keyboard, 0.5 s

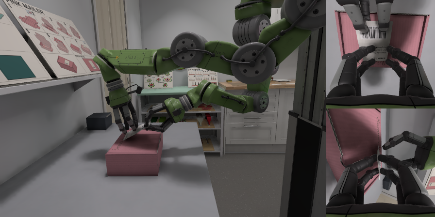R -69 223 744, -90 44 -3, -44 -90 3, 0, tips 19 -11 145, 18 1 143, -18 4 144, -18 -9 145. L -133 229 733, 26 97 -2, -5 -1 -100, 24, tips 19 20 146, 18 -20 147, -18 -20 147, -18 20 147. Base. Camera 1215, -1 22 98, 100 4 0

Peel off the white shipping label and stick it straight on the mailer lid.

R> d4 f13 s1 l3 index 1 -1 -1 ring 1 0 1 L> d4 f21 w10
